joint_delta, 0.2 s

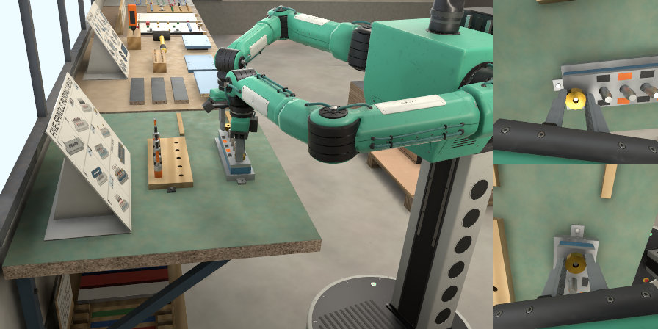R joints 95 82 -104 122 -94 82 -52, 443 -423 71, 0 0 -100, -100 -3 0, 29. L joints 83 -10 -89 77 82 -90 58, 495 -214 72, 0 0 -100, -50 -87 0, 27. Torso joints 621. Base. Camera 1015 911 675, -39 -80 -46, -91 42 4

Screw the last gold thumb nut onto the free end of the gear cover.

R496500500496501499767471 L503500495498506505225494
